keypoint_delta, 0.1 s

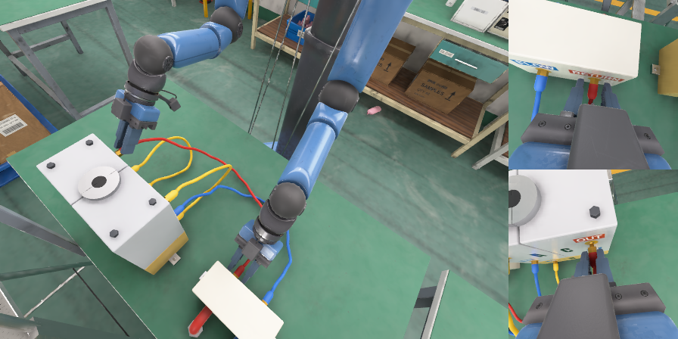R -276 464 351, -40 77 -50, -78 0 63, 15. L 17 608 99, -41 77 -50, -78 0 63, 34. Base. Camera 663, 7 84 54, 100 -8 0

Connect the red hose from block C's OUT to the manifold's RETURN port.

R491500490489499508512499490 L499501500501500499501500499 B500500500
